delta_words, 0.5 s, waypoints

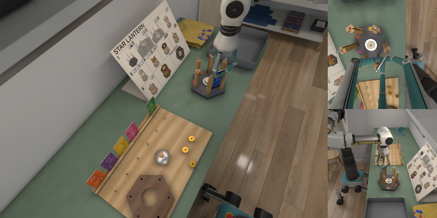R 186 569 510, 2 100 -2, 36 -3 -93, 0, tips 0 -6 198, 4 3 199, -4 3 199. Base. Camera 706, -7 85 52, 100 8 0

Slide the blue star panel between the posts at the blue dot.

R down 24 tipaway 0t500499500i500500501m500500501 B500500500
